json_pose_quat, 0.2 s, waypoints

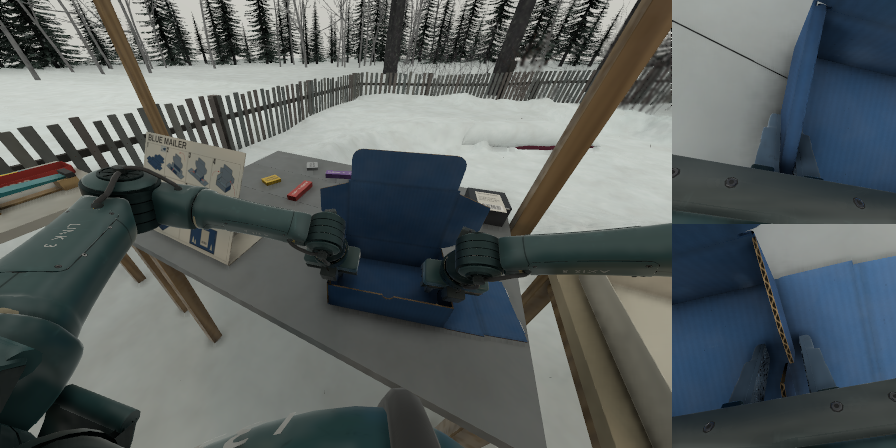R 489 -130 18, 40 1 -92, 4 -100 1, 33. L 475 112 28, 41 1 -91, 1 -100 0, 9. Base. Head 14 37. Camera 111 21 462, 77 20 -61, 25 -97 0
{"right": {"position": [0.489, -0.130, 0.018], "rotation": [0.001, -0.979, -0.018, -0.205], "gripper": 0.033}, "left": {"position": [0.475, 0.112, 0.028], "rotation": [0.003, -0.978, -0.006, -0.209], "gripper": 0.009}, "base": [0.000, 0.000, 0.000], "head": [0.251, 0.653]}

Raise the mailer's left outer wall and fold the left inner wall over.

{"right": {"position": [0.478, -0.139, 0.055], "rotation": [0.003, -0.981, -0.017, -0.195], "gripper": 0.065}, "left": {"position": [0.475, 0.112, 0.018], "rotation": [-0.004, -0.980, -0.002, -0.201], "gripper": 0.004}}
